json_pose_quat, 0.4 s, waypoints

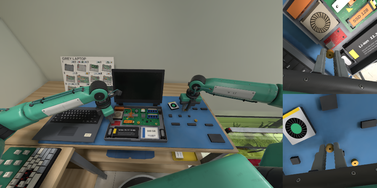R 465 -397 841, 0 0 -100, -25 -97 0, 17. L 486 84 865, 0 -1 -100, -93 -37 1, 17. Base. Camera 136 -21 1335, 73 -17 -66, -23 -97 0
{"right": {"position": [0.465, -0.397, 0.841], "rotation": [0.001, -0.992, 0.128, 0.001], "gripper": 0.017}, "left": {"position": [0.486, 0.084, 0.865], "rotation": [0.006, 0.828, -0.560, 0.002], "gripper": 0.017}, "base": [0.000, 0.000, 0.000]}

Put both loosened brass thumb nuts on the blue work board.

{"right": {"position": [0.467, -0.402, 0.819], "rotation": [0.000, -0.992, 0.127, 0.000], "gripper": 0.000}, "left": {"position": [0.472, 0.115, 0.857], "rotation": [0.005, 0.640, -0.768, 0.003], "gripper": 0.000}}
